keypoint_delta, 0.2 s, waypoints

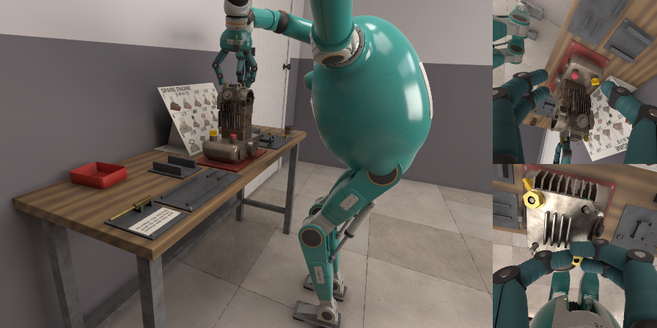R -14 87 1189, 0 100 0, 20 0 98, 2, tips 0 -11 130, 12 3 128, -12 13 131. L -32 61 930, 0 97 26, -100 0 -1, 63, tips 0 41 145, 12 -39 147, -12 -39 147. Base. Camera 1063, 1 33 94, 100 -4 0

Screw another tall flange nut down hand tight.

R501500499506500496492500505t500499500i500501500m500501500 L500500501496499499505499499t500500500i500499500m500500500 B500500500
